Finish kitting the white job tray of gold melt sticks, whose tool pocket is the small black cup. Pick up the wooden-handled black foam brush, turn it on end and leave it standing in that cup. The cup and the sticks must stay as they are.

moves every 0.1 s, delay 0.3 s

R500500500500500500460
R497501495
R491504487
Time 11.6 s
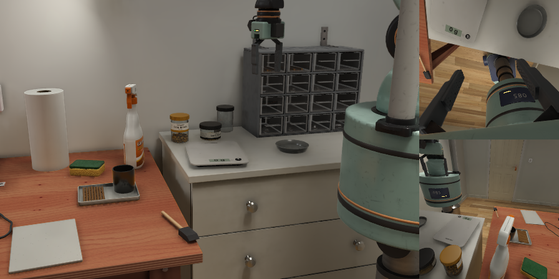C516 R541546578500600500576500565080e592419534

R482509475499501499500
R473514464498502499500
R466519454498502499500
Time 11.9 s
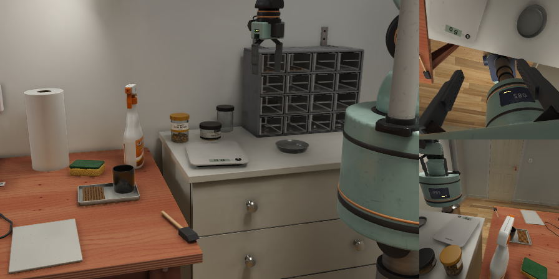C516 R541546578500600500576500565080e591419534

R461524448498503499500
R459527445498503499500
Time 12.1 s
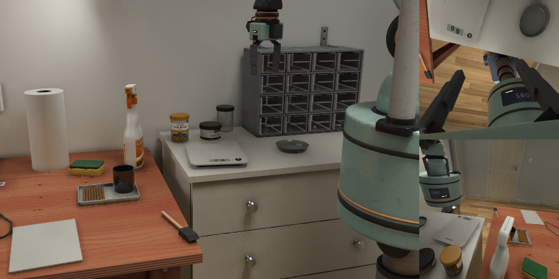C516 R539547575500600500576500564069e590420533

R458531444497503498500
R459533444497503498500
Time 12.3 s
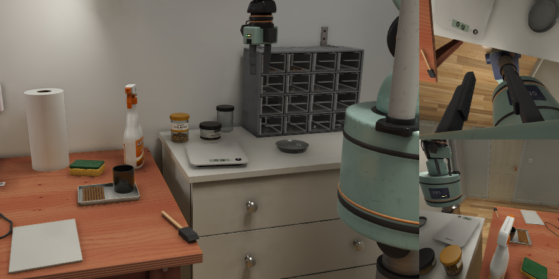C516 R534549569501600499577500563040e587421533

R460536444497503498500
R460538445
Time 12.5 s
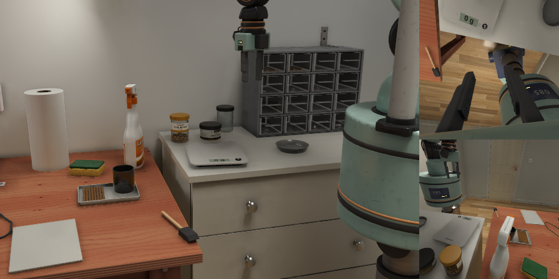C516 R528553561502600498578500562040e582422532

R461540446498503499500
R461542448497503499500
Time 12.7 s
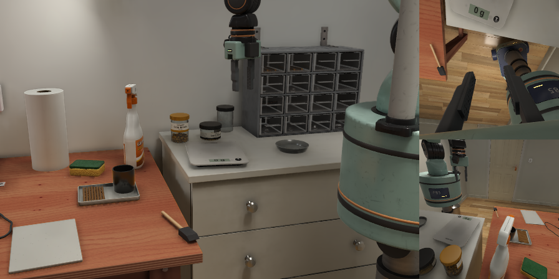C516 R522558552503600496579500561040e575425531

R463544448497503499500
R464546450497503499500
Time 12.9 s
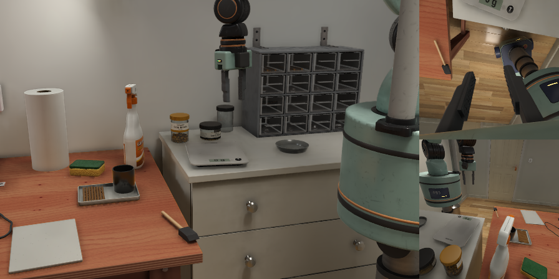C516 R516564544504600495580500560040e568429530

R465548451497503499500
R465550452497503499500
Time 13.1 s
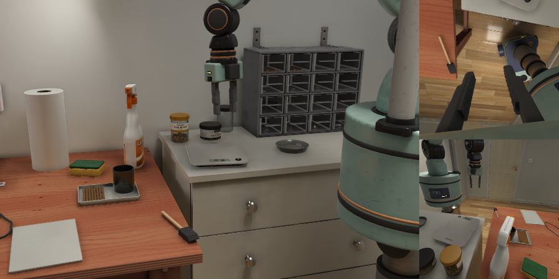C516 R510570535505600494581500559040e560433527

R466552454497503499500
R467554455497503499500
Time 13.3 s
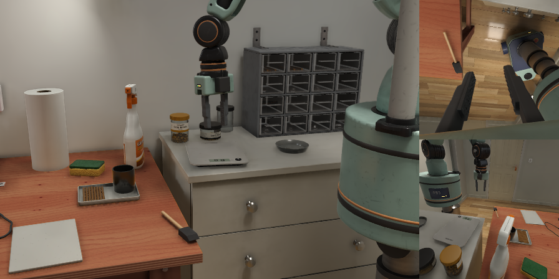C516 R504577528505600492582500557040e552439525

R469556457497503498500
R472555461498503498500
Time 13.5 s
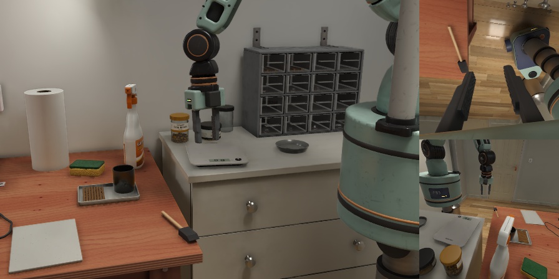C516 R499585520506599491583500556040e545445523

R476553465498503499500
R481545472498503499500
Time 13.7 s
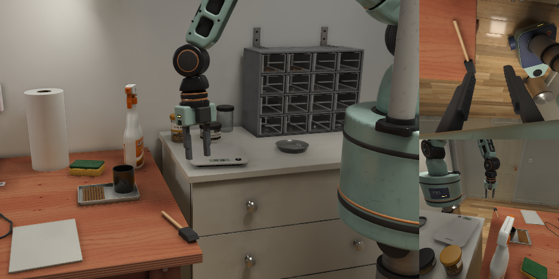C516 R493593513507599489584500555040e538452520

R486536479
R492524484
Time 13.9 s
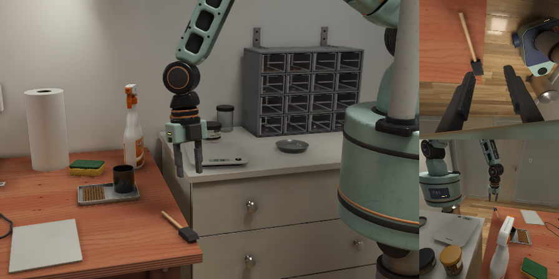C516 R489602507508599488584500553040e532461517

R495514492499501500500
R497506498
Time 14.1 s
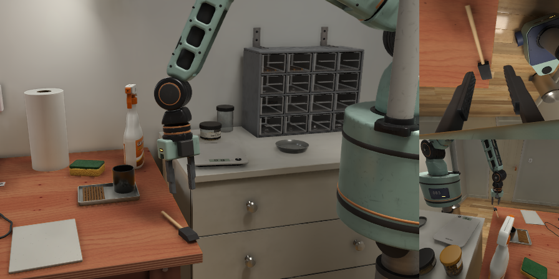C516 R485610502509599487585499552040e528468514

R499502502
hold
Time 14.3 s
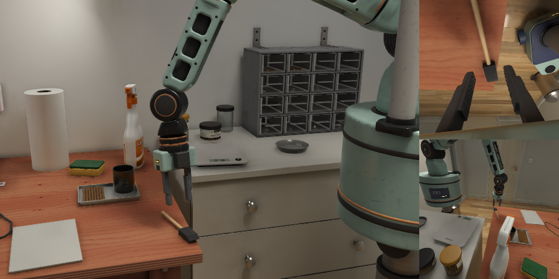C516 R484614498509599486586499552040e525473513

hold
hold
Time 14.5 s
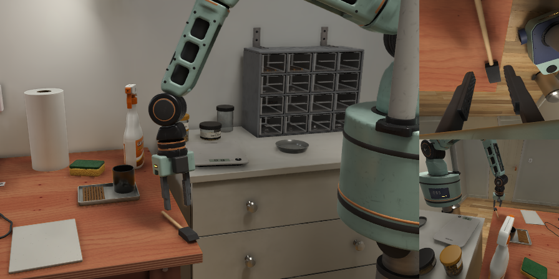C516 R483616498509599485586500551040e525475512

hold
hold
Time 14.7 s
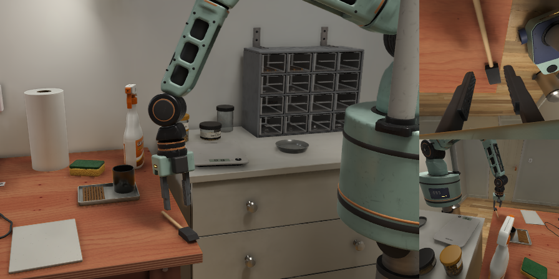C516 R483616498509598485586500551040e525475513

R500499497
R500499497
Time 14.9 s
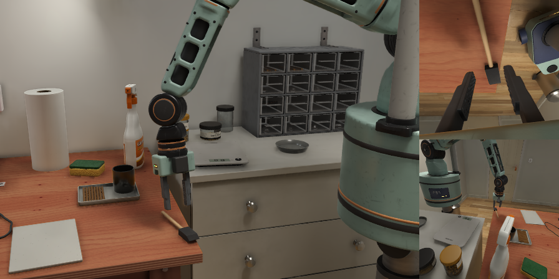C516 R483616499509598485586500551040e525475513

hold
hold
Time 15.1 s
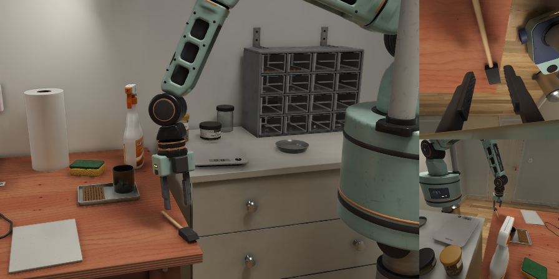C516 R483616499509598485586500551040e525475513

hold
R500500501500500500477
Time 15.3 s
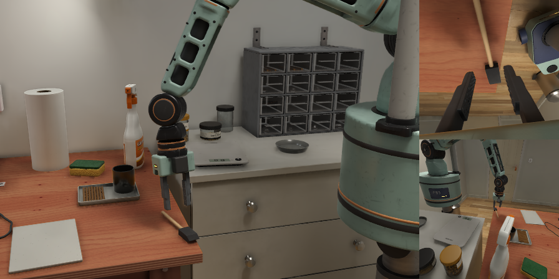C516 R483616498509598485586500551040e525475513

R497504506
R494510512
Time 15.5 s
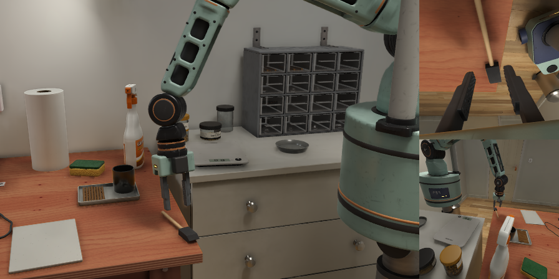C516 R483616498509598485586500551040e525475513

R492523517500499500500
R491533519
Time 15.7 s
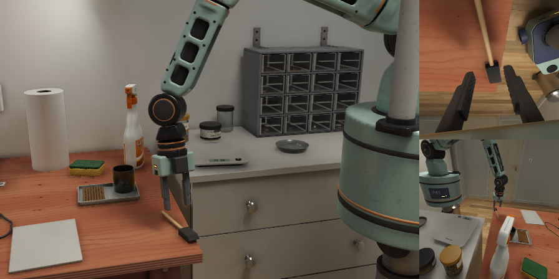C516 R483616498509598485586500551040e525475513

R494536515
R496533509
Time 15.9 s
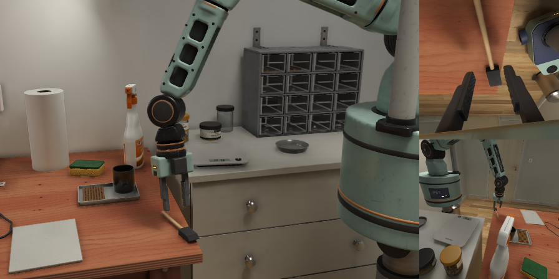C516 R482618500509598485586500551036e524476514

R498524504
R499517501
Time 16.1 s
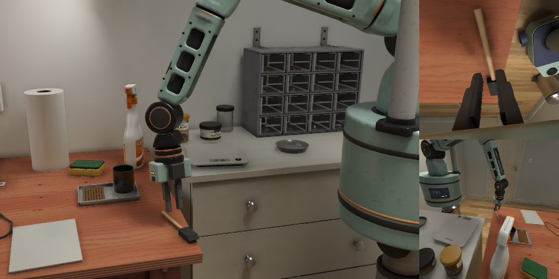C516 R481623502509598485586500552017e523480515

R500510500
hold
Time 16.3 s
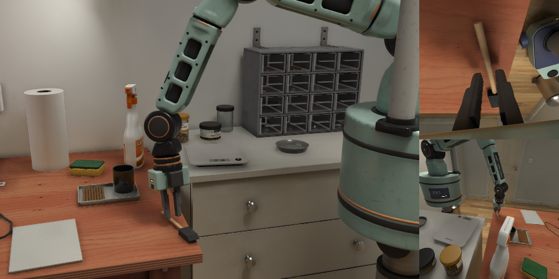C516 R480628504510598485586499552017e521485517

hold
R500500500
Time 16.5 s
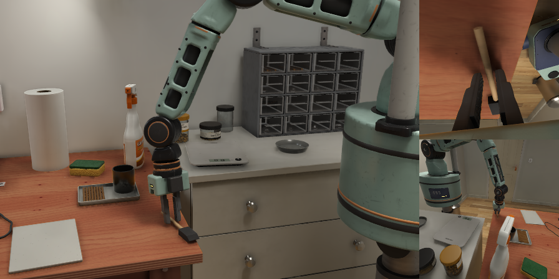C516 R480631504509598485585500552017e520488517

hold
hold
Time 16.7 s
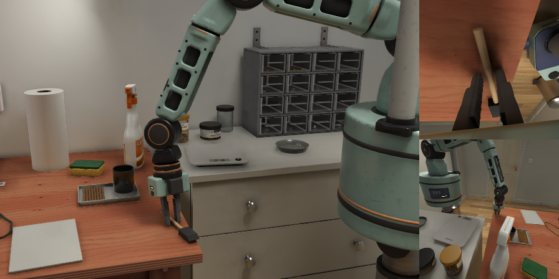C516 R480631504509598485585500552017e520489517

hold
R501499500
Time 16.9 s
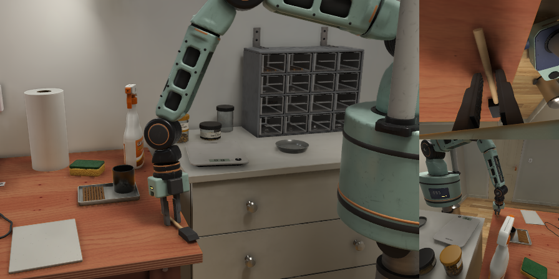C516 R480631504509598485586500552017e520489517

R502499500
hold
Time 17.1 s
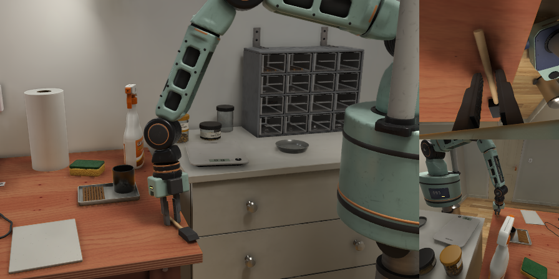C516 R480631504509598485586500552017e519489517

hold
hold
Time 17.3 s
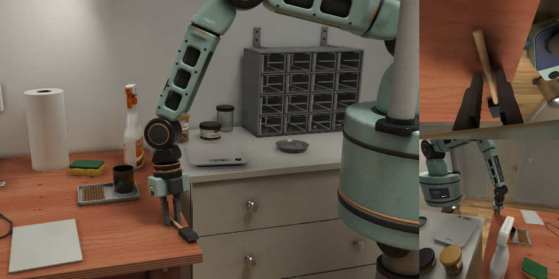C516 R480631504509598485586500552017e520489517

hold
R501500499500500500483
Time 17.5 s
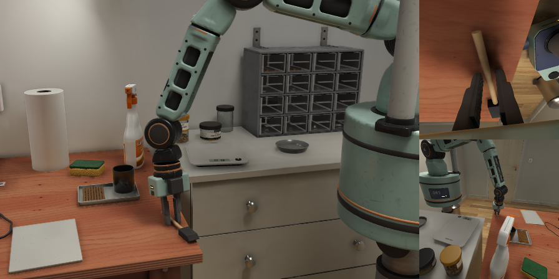C516 R480631505509598485586500552017e520489517

hold
R502499498
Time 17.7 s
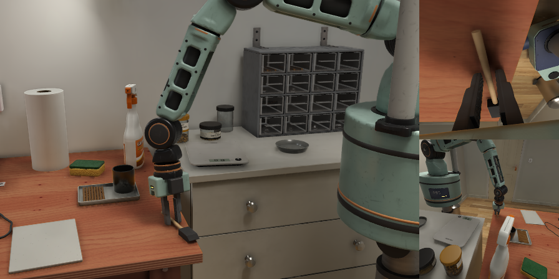C516 R480631505509598485586500552017e520489517

R500500502
hold
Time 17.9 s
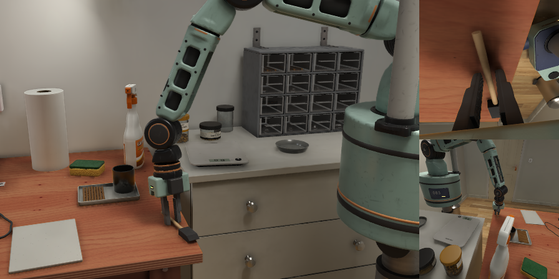C516 R480631504509598485585500552017e520489517

hold
R499498501
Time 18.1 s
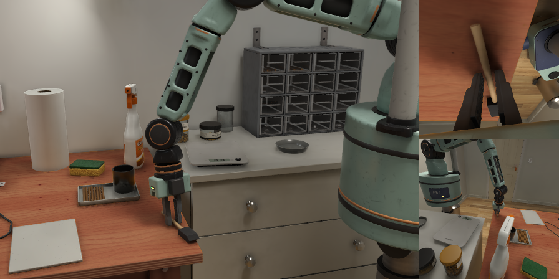C516 R480631504509598485585500552009e520489517

R499490502501500501500
R498480503503500502500
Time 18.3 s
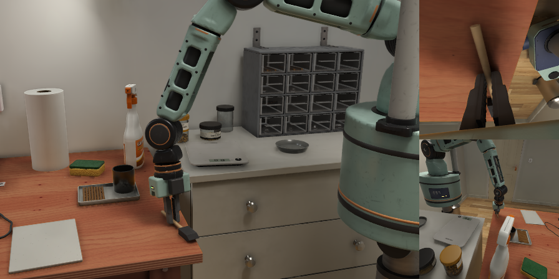C516 R480631504509598485586500552007e520489517

R495467507508500505500
R490458513513500507500
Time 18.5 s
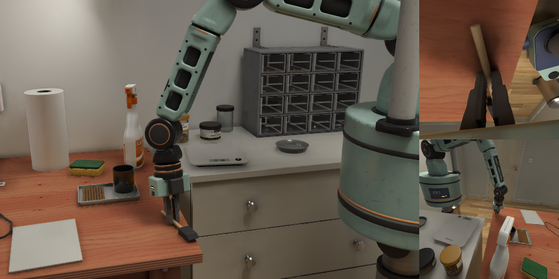C516 R480631504509598485586500552007e520489517

R484452523517500510500
R477449532520500511500
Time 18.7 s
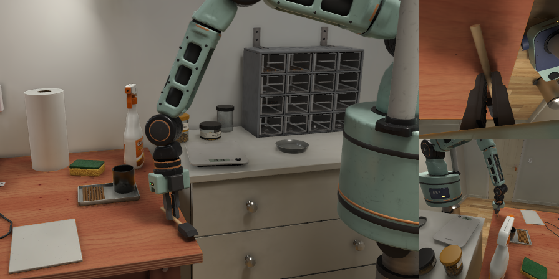C516 R480628505508599487586500552007e520487517

R471449541521500512500
R467451547522500512500
